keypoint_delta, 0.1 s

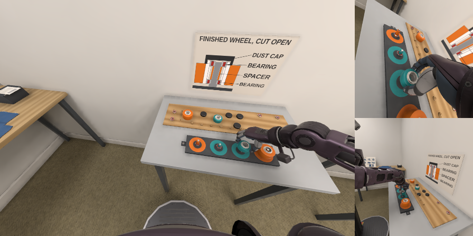R 280 444 240, 0 100 0, -64 0 77, 41, tips 13 12 105, 20 67 105, 5 65 105, -8 35 47, -18 35 43. Base. Camera 1361, 0 75 66, 100 0 0

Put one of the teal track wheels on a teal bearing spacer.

R500511500491500511510501488t501519497i500490499m500491498r500499500l500500500 B500500500
